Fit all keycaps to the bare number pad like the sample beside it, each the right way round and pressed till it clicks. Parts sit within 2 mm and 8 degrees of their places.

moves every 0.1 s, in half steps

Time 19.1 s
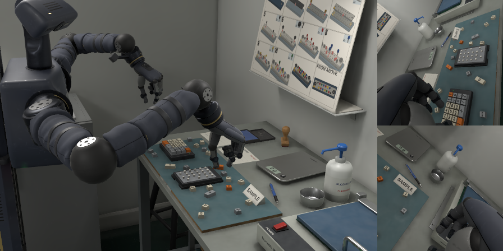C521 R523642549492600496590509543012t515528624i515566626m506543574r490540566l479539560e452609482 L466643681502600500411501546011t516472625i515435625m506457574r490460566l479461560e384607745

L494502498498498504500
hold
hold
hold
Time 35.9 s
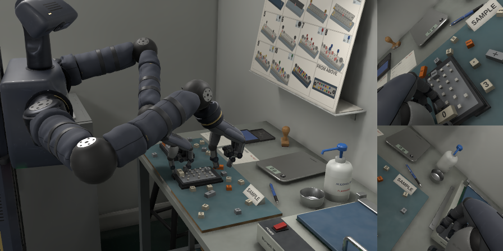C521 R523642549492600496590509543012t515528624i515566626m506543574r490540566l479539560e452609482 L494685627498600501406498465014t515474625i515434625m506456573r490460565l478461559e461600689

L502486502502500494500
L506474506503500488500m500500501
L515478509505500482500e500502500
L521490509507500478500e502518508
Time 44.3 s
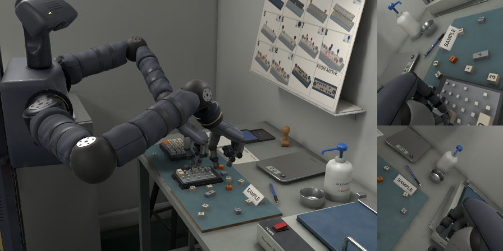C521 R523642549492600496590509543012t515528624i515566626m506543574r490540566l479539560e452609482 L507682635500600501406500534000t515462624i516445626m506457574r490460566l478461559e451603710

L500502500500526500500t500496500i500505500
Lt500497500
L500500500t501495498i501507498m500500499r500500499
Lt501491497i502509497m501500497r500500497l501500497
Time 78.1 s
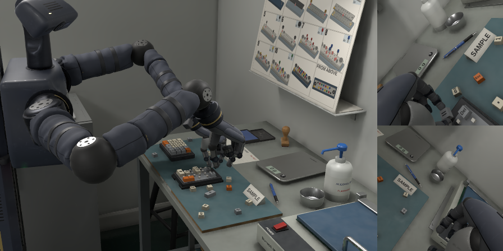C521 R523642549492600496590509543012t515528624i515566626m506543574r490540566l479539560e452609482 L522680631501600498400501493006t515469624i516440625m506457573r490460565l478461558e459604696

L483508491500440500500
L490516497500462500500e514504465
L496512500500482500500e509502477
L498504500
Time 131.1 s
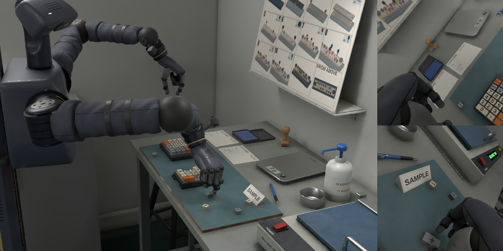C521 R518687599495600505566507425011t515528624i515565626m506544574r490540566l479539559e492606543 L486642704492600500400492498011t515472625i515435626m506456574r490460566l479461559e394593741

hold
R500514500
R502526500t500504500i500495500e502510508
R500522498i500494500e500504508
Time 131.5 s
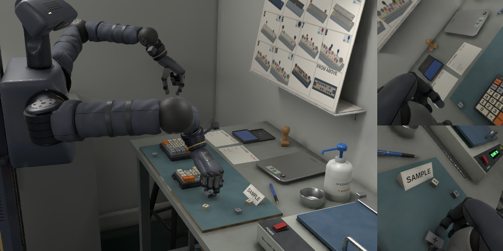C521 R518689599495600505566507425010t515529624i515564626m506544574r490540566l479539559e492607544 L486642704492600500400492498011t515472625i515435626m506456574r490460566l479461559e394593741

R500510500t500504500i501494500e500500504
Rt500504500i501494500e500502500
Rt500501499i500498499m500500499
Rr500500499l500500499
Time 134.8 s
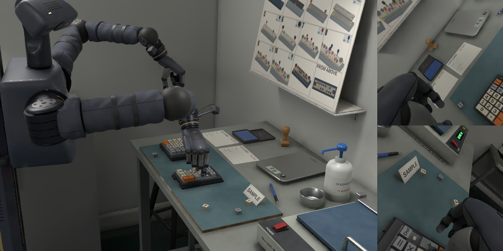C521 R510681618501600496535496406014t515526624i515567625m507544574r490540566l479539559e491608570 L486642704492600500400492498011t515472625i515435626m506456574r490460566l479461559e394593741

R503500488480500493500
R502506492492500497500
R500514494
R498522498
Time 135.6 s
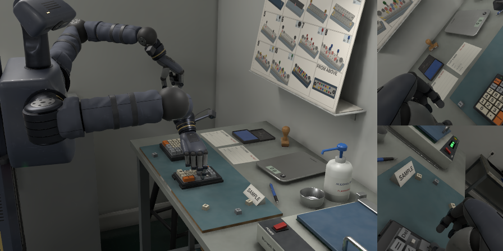C521 R510684617506599488535487407008t516532622i515567625m507544574r490540566l479539559e490610573 L485641704492600500400492498011t515472625i515435626m506456574r490460566l479461559e394593741

Rt499492503
Rt498490503
R502528492t498489503
R502512492t498488503e498500508
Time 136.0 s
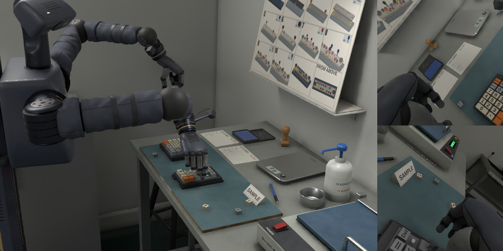C521 R510683617506599489535487407008t516532623i515567625m507544574r490540566l479539559e490610573 L485642704492600500400492498011t515472625i515435626m506456574r490460566l479461559e394593741

R505494492t498493503i500498500e498486502
R519486483496496502500t498496501
R536482470498490502500t499500500i500498500m500500499r500500499l500500499
R561486450498482500500t500503499m500500501r500500501l500500501
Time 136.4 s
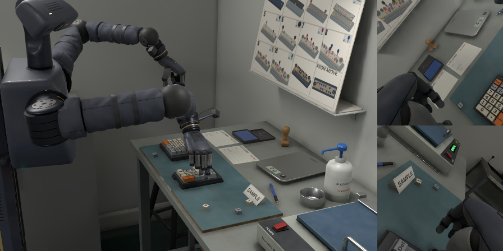C521 R513682614505599487537486408014t515526625i515565625m507544574r490540566l479539559e490607570 L486642704492600500400492498011t515472625i515435626m506456574r490460566l479461559e394593741

R582494435500476500500r500500501l500500501
R594502426500474500500
R595506424500474500500e504490434
R590516428500476500500e500494440
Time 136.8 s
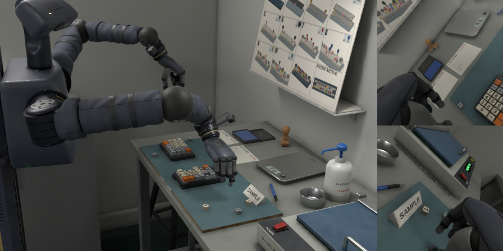C521 R533681598507599488554486417011t515528624i515565625m507544575r490540566l479539560e492604556 L486642704492600500400492498011t515472625i515435626m506456574r490460566l479461559e394593741

R578524437502478498500e501504452
R557526454502484498500
R536522472500490498500
R515514487500494500500
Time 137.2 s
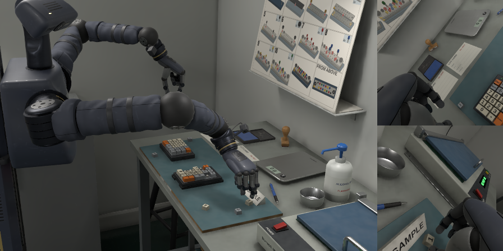C521 R546686588508599489564486424011t515528624i515565625m507544575r490540566l479539560e492606548 L486642704492600500400492498011t515472625i515435626m506456574r490460566l479461559e394593741

hold
R500500500
hold
R500502500
R500514500
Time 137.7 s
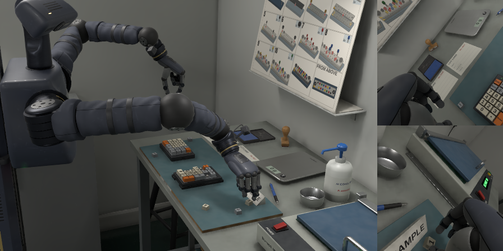C521 R547687587508599490565487425011t515528624i515565625m507544575r490540566l479539560e492606547 L486642704492600500400492498011t515472625i515435626m506456574r490460566l479461559e394593741

R500526500t500503500i500496500
R500522500t500504500i500495500
Rt500504500i500495500
R500502500t500504500i500495500
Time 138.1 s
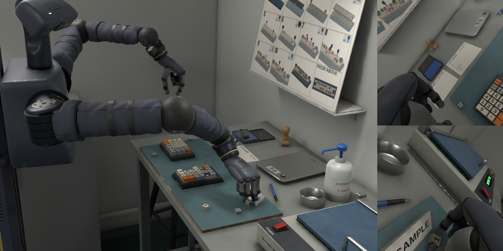C521 R547690587508599490565487425006t515531624i515561626m507544575r490540566l479539560e492608548 L486642704492600500400492498011t515472625i515435626m506456574r490460566l479461559e394593741

Rt501500500i500499500
Ri500499499m500500499r500500499l500500499
Rm500500498r500500498
hold
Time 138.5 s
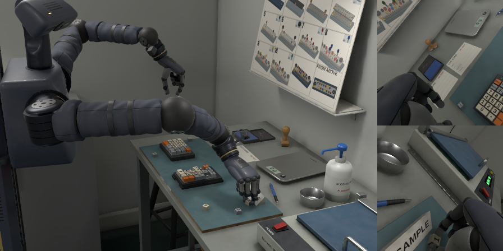C521 R547690587508599490565487425006t515531624i516560625m507544574r490540566l479539559e492609548 L486642704492600500400492498011t515472625i515435626m506456574r490460566l479461559e394593741

Rl500500499
R496498502
R481482517500504500500
R458464537500508500500t499501500
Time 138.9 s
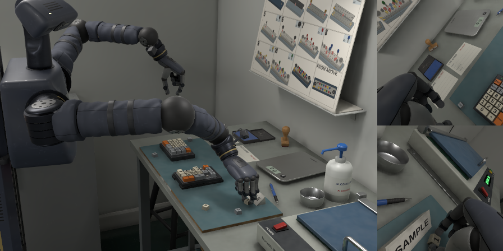C521 R545689588508599490564487424006t516531624i516560625m507544573r490540565l478539558e492608549 L486642704492600500400492498011t515472625i515435626m506456574r490460566l479461559e394593741

R428452567502514500500e499474542
R403452586502520500500e496472562
R394468597502522500500
R392488599502522500500
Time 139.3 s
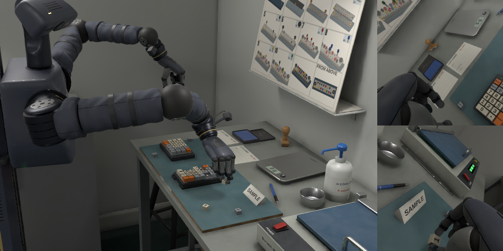C521 R527680605508599490553488416006t515531624i516560625m507544573r490540565l478539558e492603560 L486642704492600500400492498011t515472625i515435626m506456574r490460566l479461559e394593741

R390500599502522500500
R392502595502522500500e482520595
R405502584502518502500e481530581
R424502569502516502500e484546561
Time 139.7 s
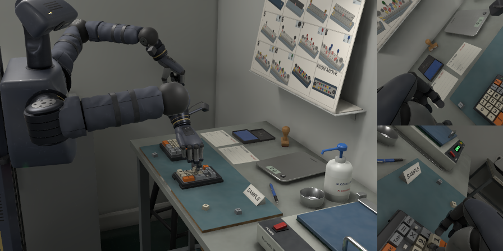C521 R504680625507599490540488409006t515531624i516560625m507544573r490540565l478539558e488608578 L486642704492600500400492498011t515472625i515435626m506456574r490460566l479461559e394593741

R452508541t501501499e490546537
R477514519500504500500
hold
R498504502t500501500
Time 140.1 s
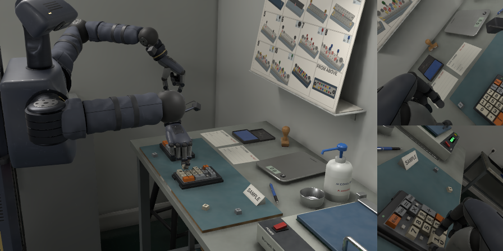C521 R498682631506599490536489407006t515531624i516560625m507544573r490540565l478539558e487615584 L486642704492600500400492498011t515472625i515435626m506456574r490460566l479461559e394593741

R500500500
hold
hold
R500504500
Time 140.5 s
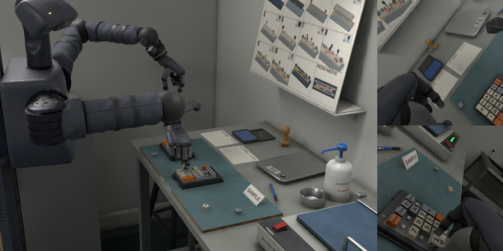C521 R498682631506599490536489407006t515531624i516560625m507544573r490540565l478539558e487615584 L486642704492600500400492498011t515472625i515435626m506456574r490460566l479461559e394593741

R500508500498500500500
R500508500t500501500
Rt500499500i500501500
Rt500498500i500502500
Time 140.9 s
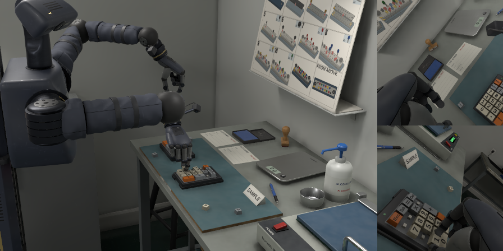C521 R498684631506599489536488407007t515531624i516560625m507544573r490540565l478539558e486616584 L486642704492600500400492498011t515472625i515435626m506456574r490460566l479461559e394593741

Rt500496500i500504500
Ri499505500
Ri499505500m500500501r500500501l500500501
hold
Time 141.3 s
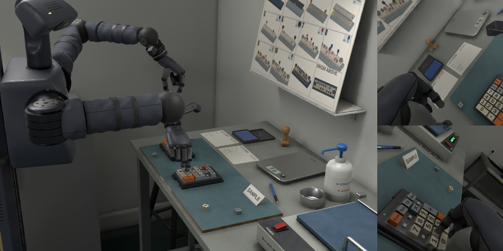C521 R498684631506599490536488407013t515527624i515565625m507544573r490540565l478539559e486616584 L486642704492600500400492498011t515472625i515435626m506456574r490460566l479461559e394593741

hold
R502492496r500500501
R503486490498500500500e502484496
R505486482496500502500e503478490
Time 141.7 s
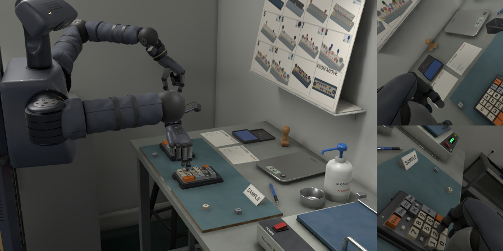C521 R498683630506599489536488407014t515527624i515566625m507544574r490540566l478539559e487614584 L486642704492600500400492498011t515472625i515435626m506456574r490460566l479461559e394593741

R507492478496500502500
R505502482496500500500
R503506490
R500514496
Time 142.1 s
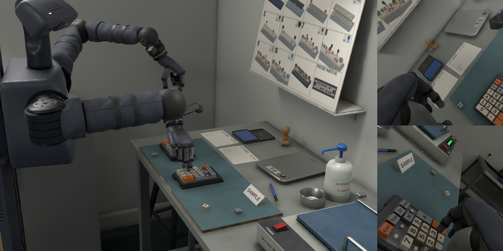C521 R499682626505599487536486408014t515527624i515566625m507544574r490540566l478539559e487613582 L486642704492600500400492498011t515472625i515435626m506456574r490460566l479461559e394593741

R498520500
R496528500e500528500 Le500500500
R496536498e500534498
R498536496t498495502e500530498
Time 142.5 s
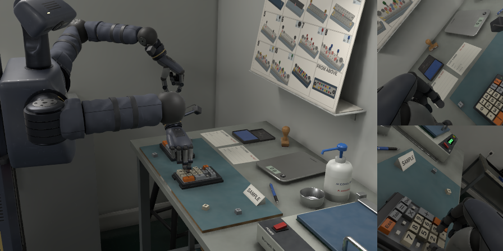C521 R498684627506599488536486408008t517532622i515566625m507544574r490540566l478539559e488616582 L485641704492600500400492498011t515472625i515435626m506456574r490460566l479461559e394593741

Rt497492503e498520504
Rt497490503
Rt496488504
R502528492t496487504
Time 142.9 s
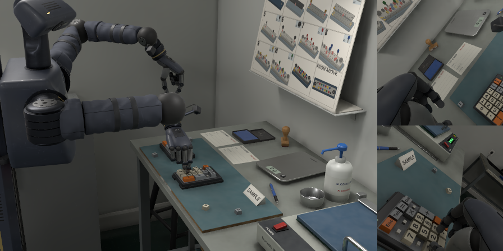C521 R498684627507599488536487408007t517533622i515566625m507544574r490540566l478539559e488616582 L485641704492600500400492498011t515472625i515435626m506456574r490460566l479461559e394593741

R502512492t496485504
R501496490496498504500t497490502e500484498 Le500500500
R507488476498490504500t498496501i500499500r500500499e507466478
R513482453502482504500t498501500m500500499l501500499e513446449
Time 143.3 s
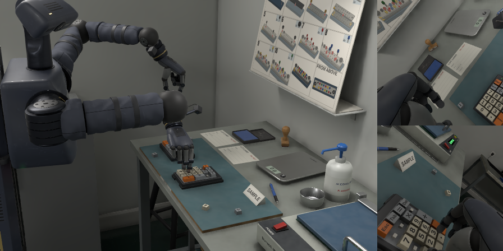C521 R499682625505599488539487409015t515525625i515566625m507544574r490540566l478539559e488613579 L486642704492600500400492498011t515472625i515435626m506456574r490460566l479461559e394593741

R527484416508470503500t500504499i500499500e518432407
R537492387510460507500m500500501r500500501l500500501e518442363
R540500373513456509500e508462337
R540506375513456511500l500500501
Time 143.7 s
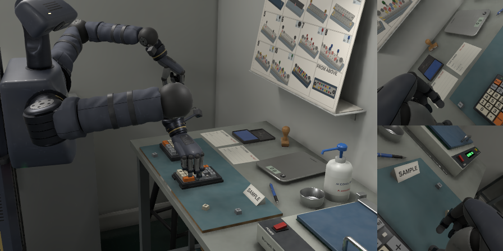C521 R505680607503600495559494419011t515529624i515565625m507544574r490540566l479539559e491601552 L486642704492600500400492498011t515472625i515435626m506456574r490460566l479461559e394593741

R537516384511458511500
R534526396509462509500
R525528424504472506500
R515522453502482504500
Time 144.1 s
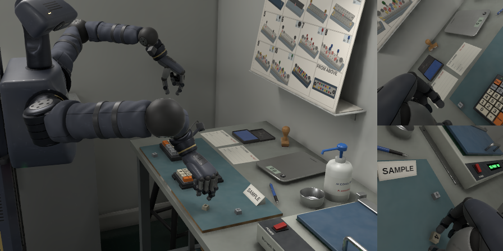C521 R513685582496600503581505442011t515529624i515565625m507544574r490540566l479539560e486602523 L486641704492600500400492498011t515472625i515435626m506456574r490460566l479461559e394593741

R507512480
hold
R500500500
R500500500500500500500
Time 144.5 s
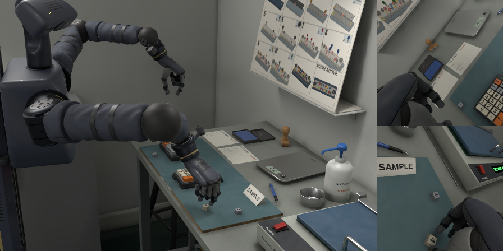C521 R513687579494600503583507445011t515529624i515565625m507544574r490540566l479539560e485603519 L486642704492600500400492498011t515472625i515435626m506456574r490460566l479461559e394593741

hold
R500502500
R500514498
R502526498500502500500t500503500i500497500
R502522498i500496500
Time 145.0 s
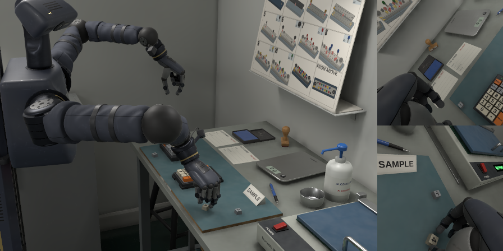C521 R514689579494600504583507444010t515529624i515565625m507544574r490540566l479539560e485604520 L486642704492600500400492498011t515472625i515435626m506456574r490460566l479461559e394593741

R500510500t500503500
Rt500503500i500496500
Ri501496500
Rt500499500i500499500
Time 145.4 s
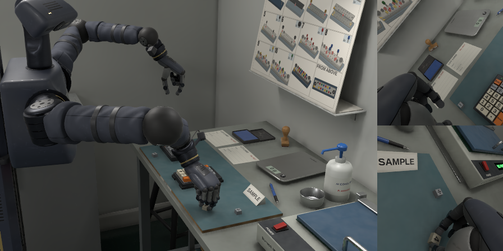C521 R514691579494600504583507444005t515532624i515561626m507544574r490540566l479539560e485605520 L486642704492600500400492498011t515472625i515435626m506456574r490460566l479461559e394593741

Rm500500499r500500499l500500499
hold
Rt500502500i500499500m500500498r500501498
R500498502500498500500l500500499
R499482512500484500500
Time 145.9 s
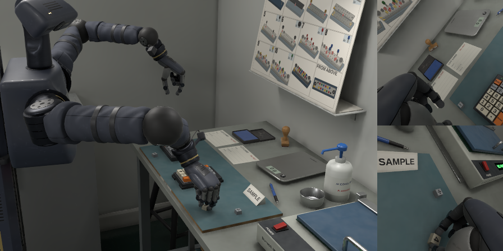C521 R514690579494600504583507444006t515532624i515561626m507544573r490541565l479539559e485605520 L486642704492600500400492498011t515472625i515435626m506456574r490460566l479461559e394593741

R496464526500466500500i500498500
R491452543502442500500e487466487
R486452559502422500500i500498499e487466487
R486468565502412500500e489478489
